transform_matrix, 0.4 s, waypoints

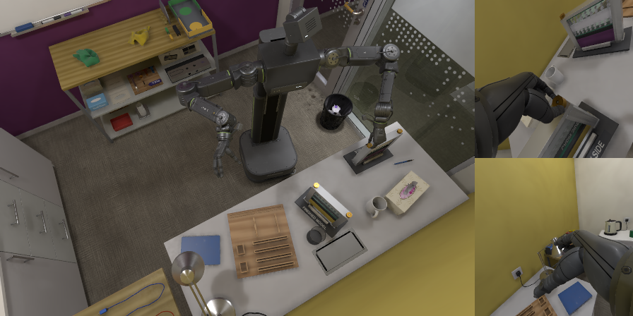R 562 -401 1297, 80 28 -53, 47 -84 27, 81, tips 13 -10 103, 18 89 104, 3 90 105, -11 90 102, -24 88 86. L 465 378 988, 0 0 -100, -99 16 0, 8, tips 16 -27 103, 12 -57 105, 6 -38 53, -8 -36 47, -18 -35 43. Base. Camera 992 -452 2291, -43 8 -90, 23 97 -2
right matrix: 0.370 0.471 0.801 0.562 0.462 -0.841 0.281 -0.401 0.806 0.266 -0.529 1.297; gripper: 0.081; thumb: 0.013 -0.010 0.103; index: 0.018 0.089 0.104; middle: 0.003 0.090 0.105; ring: -0.011 0.090 0.102; little: -0.024 0.088 0.086
left matrix: -0.160 -0.987 0.003 0.465 -0.987 0.160 -0.003 0.378 0.003 -0.003 -1.000 0.988; gripper: 0.008; thumb: 0.016 -0.027 0.103; index: 0.012 -0.057 0.105; middle: 0.006 -0.038 0.053; ring: -0.008 -0.036 0.047; little: -0.018 -0.035 0.043
base: 0.000 0.000 0.000

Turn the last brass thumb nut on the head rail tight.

right matrix: 0.370 0.471 0.801 0.562 0.461 -0.841 0.282 -0.401 0.807 0.265 -0.528 1.296
left matrix: -0.518 -0.855 0.002 0.467 -0.855 0.518 -0.003 0.379 0.001 -0.004 -1.000 0.989; gripper: 0.000; thumb: 0.017 -0.063 0.081; index: 0.023 -0.011 0.073; ring: -0.009 -0.035 0.047
